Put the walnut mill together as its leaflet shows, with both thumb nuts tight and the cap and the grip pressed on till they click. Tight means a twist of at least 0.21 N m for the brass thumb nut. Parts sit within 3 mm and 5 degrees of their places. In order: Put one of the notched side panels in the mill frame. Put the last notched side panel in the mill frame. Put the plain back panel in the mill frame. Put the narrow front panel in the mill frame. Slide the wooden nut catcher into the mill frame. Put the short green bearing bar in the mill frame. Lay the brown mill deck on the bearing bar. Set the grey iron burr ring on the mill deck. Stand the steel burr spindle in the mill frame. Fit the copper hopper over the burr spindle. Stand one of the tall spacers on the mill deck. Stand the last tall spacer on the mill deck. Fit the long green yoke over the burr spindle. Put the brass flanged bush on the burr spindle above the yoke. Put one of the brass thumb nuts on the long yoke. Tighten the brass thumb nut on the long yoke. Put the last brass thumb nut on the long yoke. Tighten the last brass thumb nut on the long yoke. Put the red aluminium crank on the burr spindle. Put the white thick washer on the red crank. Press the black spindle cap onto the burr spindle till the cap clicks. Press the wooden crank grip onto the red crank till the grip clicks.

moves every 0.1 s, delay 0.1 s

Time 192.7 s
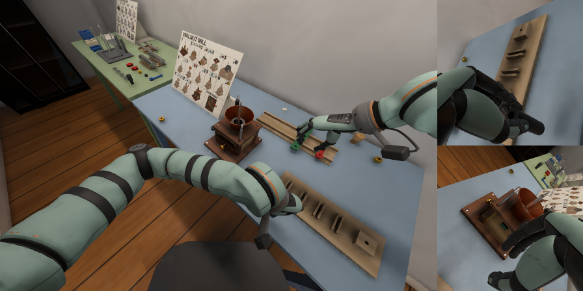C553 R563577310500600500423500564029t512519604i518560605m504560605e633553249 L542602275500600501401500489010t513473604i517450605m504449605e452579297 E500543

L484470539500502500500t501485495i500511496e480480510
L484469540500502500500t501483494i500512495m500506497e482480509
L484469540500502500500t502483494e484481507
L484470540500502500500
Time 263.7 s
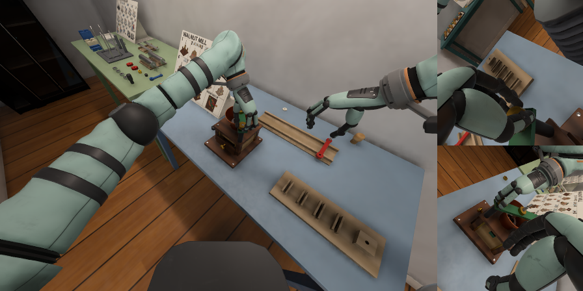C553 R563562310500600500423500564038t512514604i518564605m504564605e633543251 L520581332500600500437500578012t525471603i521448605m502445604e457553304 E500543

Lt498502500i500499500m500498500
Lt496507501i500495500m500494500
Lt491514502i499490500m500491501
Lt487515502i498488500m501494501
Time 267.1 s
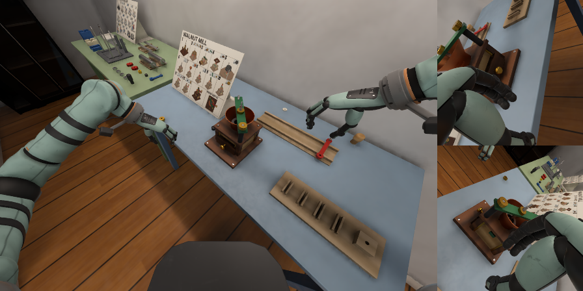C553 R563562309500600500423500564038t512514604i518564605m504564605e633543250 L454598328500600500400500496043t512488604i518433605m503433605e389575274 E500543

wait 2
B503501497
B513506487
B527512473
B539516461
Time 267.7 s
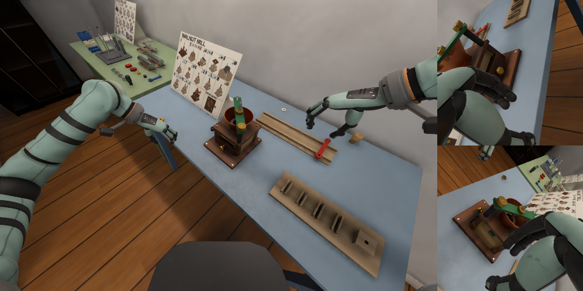C553 R563562310500600500423500564038t512514604i518564605m504564605e632543252 L454598329500600500400500496043t512488604i518433605m503433605e389575278 E500543

B547519453
B551521450
L501498499 B551521450
B545519455
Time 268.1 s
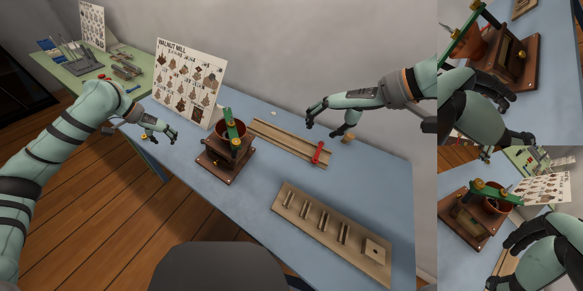C553 R563562310501600500423501564038t512514604i518564605m504564605e633543251 L454598329500600500400500496043t512488604i518433605m503433605e390575275 E500543

B535515464
B523509477
hold
hold
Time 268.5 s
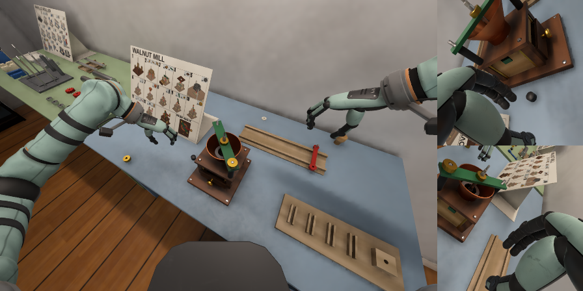C554 R563562309501600499423501564038t512514604i518564605m504564605e634542248 L454598327500600500400500496043t512488604i518433605m503433605e390575272 E500543

hold
hold
hold
hold
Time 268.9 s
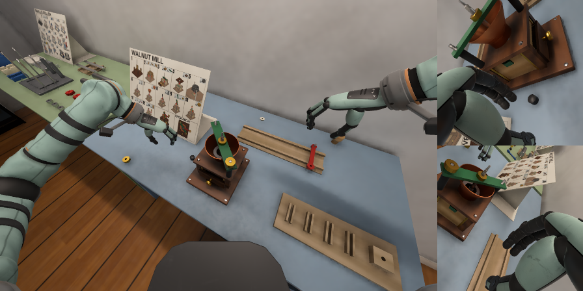C553 R563562310500600500423500564038t512514604i518564605m504564605e633543251 L454597328500600500400500496043t512488604i518433605m503433605e389575276 E500543

hold
hold
hold
hold
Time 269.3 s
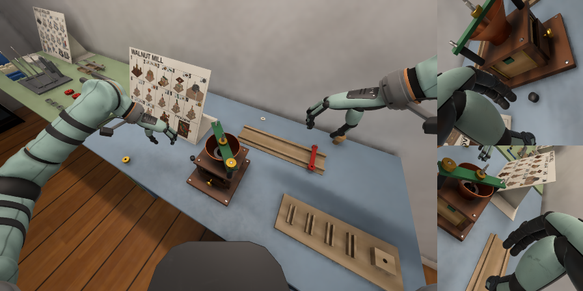C553 R563562309500600500423500564038t512514604i518564605m504564605e633543250 L454598328500600500400500496043t512488604i518433605m503433605e389575274 E500543

L486505499500495500500
L471511498500489500500
L461514497500485500500
L455516496500483500500
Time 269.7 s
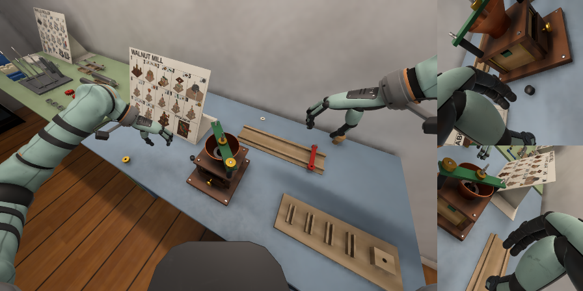C553 R563562309500600500423500564038t512514604i518564605m504564605e633543250 L448600328500600500401500488043t512488604i518433605m503433605e385576269 E500543

L453518496500482500500
L453519497500481500500e487507467
L453519497500481501500
L454518497500482501500
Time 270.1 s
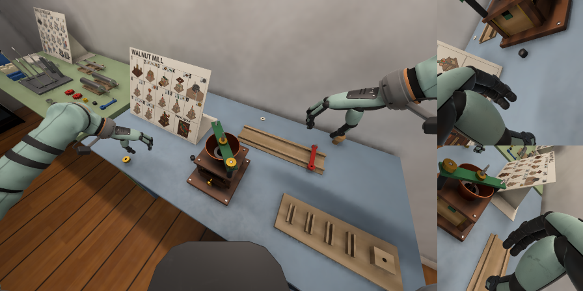C553 R563562310500600500423500564038t512514604i518564605m504564605e633543251 L428609327501600500408501462043t512488604i518433605m503433605e378578255 E500543

L460515497500485501500
L468512497500488501500
L482506498501493501500
hold
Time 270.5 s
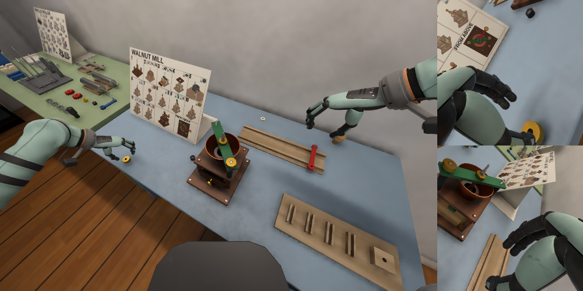C553 R563562310500600500423500564038t512514604i518564605m504564605e633543251 L410616326500600500419500441043t512488604i518433605m503433605e375579244 E500543

L500499499500500500500
hold
hold
hold
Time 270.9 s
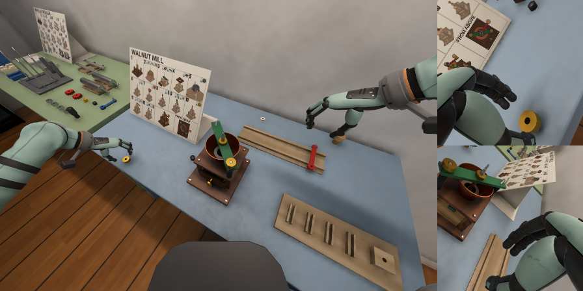C553 R563562310500600500423500564038t512514604i518564605m504564605e633543251 L408617326500600500420500440043t512488604i518433605m503433605e374579243 E500543

hold
L501505499
L502511499
L501514499
L501513499500499500500
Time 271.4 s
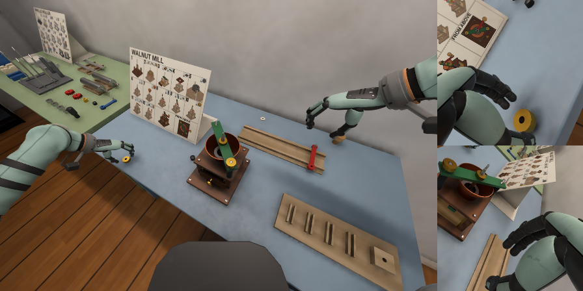C553 R563562310500600500423500564038t512514604i518564605m504564605e633543251 L409620326500600500420500440043t512488604i518433605m503433605e375580243 E500543

L500507499
hold
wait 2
Lt500494500i500505500m500505500
hold
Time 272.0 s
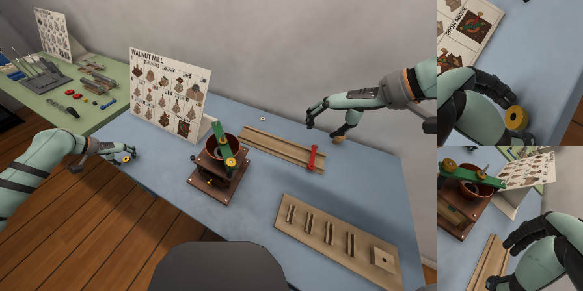C553 R563562310500600500423500564038t512514604i518564605m504564605e633543251 L409624326500600500421500439043t512488604i518433605m503433605e376582242 E500543

Lm500505500
Lt500496500i500504500m500505500
Lt500496500i500504500m500505500
Li500504500m500505500
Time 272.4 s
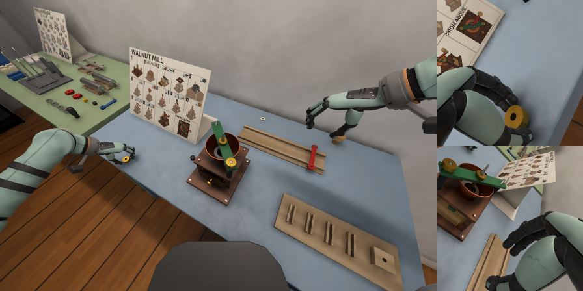C553 R563562310500600500423500564038t512514604i518564605m504564605e633543251 L409624326500600500421500439032t512483604i518438605m503439605e376582242 E500543

Lt500496500i500504500m500505500
Lt500496500i500504500m500505500
Lt500496500i500504500m500505500
Lt500501500i500504500m500500499
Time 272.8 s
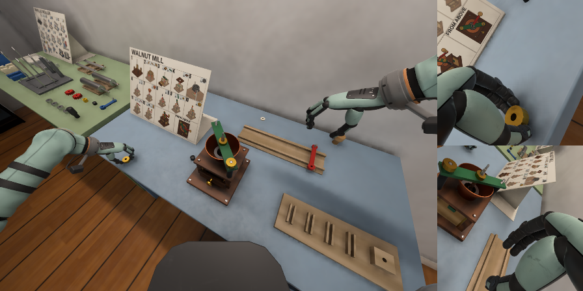C553 R563562310500600500423500564038t512514604i518564605m504564605e633543251 L409624326500600500421500439023t512479604i518443605m503444606e376582242 E500543

Li500504500
Lt500496499i500501500m500503499
Lt501489498i500502499m500505499
hold
